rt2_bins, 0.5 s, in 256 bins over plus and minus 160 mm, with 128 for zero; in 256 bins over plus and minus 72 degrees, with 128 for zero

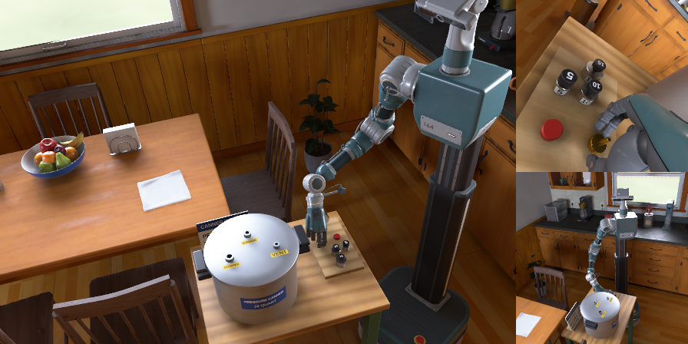R 321 -268 732, 1 -2 -100, 66 76 -1, 31, tips 15 24 124, 24 71 125, 7 69 125, -10 40 66, -21 39 60. Base. Camera 1223 571 2089, -47 -62 -63, -75 66 -9

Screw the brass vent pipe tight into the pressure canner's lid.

0 128 128 128 128 128 128 199 128 129 128 128 122 128 128 124 128 128 128 128 128 128 128 128 128 128
